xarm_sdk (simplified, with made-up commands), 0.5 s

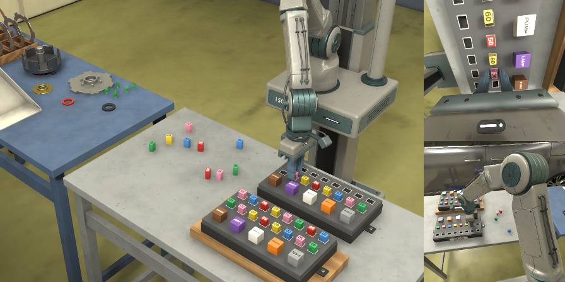R 520 211 61, 0 0 -100, 100 -4 0, 22. Camera 1736 888 1107, -65 -51 -57, -62 78 0
arm.set_servo_cartesian([519.8, 210.8, 60.6, 180.0, 0.0, 87.7])
arm.set_gripper_position(172)

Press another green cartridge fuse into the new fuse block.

arm.set_servo_cartesian([531.6, 162.1, 94.5, 179.9, 0.0, 80.0])
arm.set_gripper_position(226)
